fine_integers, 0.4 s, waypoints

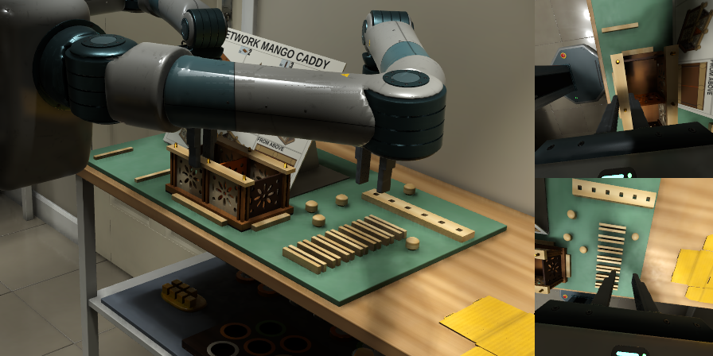R 514 -386 165, 0 0 -100, -1 -100 0, 38. L 422 -28 112, 0 0 -100, 100 0 0, 23. Camera -596 -1293 747, 64 67 -38, 74 -67 5
51359,-38579,16483,-31406,124,-23,3791,42190,-2835,11233,-22169,-22217,0,2283

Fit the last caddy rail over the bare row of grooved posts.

51363,-38588,16477,-31412,124,-24,3791,42226,-2897,11109,-22178,-22231,-9,3583
